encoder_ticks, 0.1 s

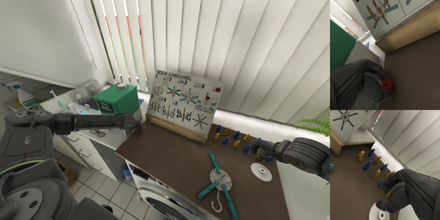R joints 88 62 -97 118 53 -62 62, 521 -219 124, 0 0 -100, 100 9 0, 22, tips 12 22 105, 20 57 105, 6 56 105, -8 34 55, -17 33 50. L joints 80 75 -107 110 37 -55 84, 497 389 25, 0 0 -100, -91 -42 0, 20, tips 12 -23 104, 20 -55 105, 6 -56 105, -8 -34 53, -18 -33 48. Torso joints 781. Base. Head 24 38. Camera 132 36 573, 72 32 -62, 41 -91 0
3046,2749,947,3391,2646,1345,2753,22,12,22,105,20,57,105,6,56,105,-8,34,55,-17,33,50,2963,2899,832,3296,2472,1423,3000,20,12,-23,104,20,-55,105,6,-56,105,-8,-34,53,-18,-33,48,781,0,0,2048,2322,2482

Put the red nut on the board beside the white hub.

3046,2750,947,3391,2646,1345,2754,22,13,22,105,20,56,105,6,56,105,-8,34,56,-17,33,50,2974,2907,838,3306,2486,1412,2987,5,14,-37,100,19,-47,103,5,-49,102,-8,-34,51,-17,-33,46,781,0,0,2048,2322,2482
